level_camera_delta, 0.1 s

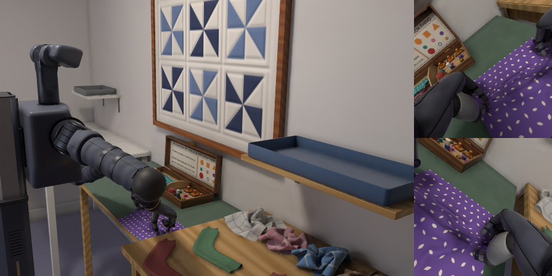R -161 691 1393, -8 99 8, 80 2 60, 18, tips 15 23 124, 15 70 125, 6 44 75, -10 40 66, -21 39 59. L -268 663 1546, 2 99 -11, -89 -3 -45, 0, tips 16 -40 123, 17 -54 124, 6 -45 63, -10 -43 56, -22 -41 51. Base. Camera 705, 0 23 97, 100 -1 0

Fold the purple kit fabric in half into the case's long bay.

R499503500499500501499t500501500i500499500m500500500r501500500l501499501 L500500500t501490496i501510496m500500500r500500500l501500500 B500500500
